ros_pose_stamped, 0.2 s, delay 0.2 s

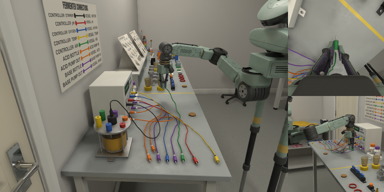R 677 -252 109, 5 -8 -100, -82 -57 1, 13. Base. Camera 692 969 528, 9 -92 -37, -100 -8 -4
pose: {position: {x: 0.6770, y: -0.2524, z: 0.1091}, orientation: {x: 0.885, y: -0.464, z: 0.038, w: 0.024}}
gripper: {position: 0.0127}
base: {forward: 0.0000, left: 0.0000, turn_left: 0.000}

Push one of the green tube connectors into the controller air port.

pose: {position: {x: 0.7397, y: -0.2129, z: 0.1310}, orientation: {x: 0.985, y: -0.166, z: 0.055, w: 0.005}}
gripper: {position: 0.0001}
base: {forward: 0.0002, left: 0.0000, turn_left: 0.000}
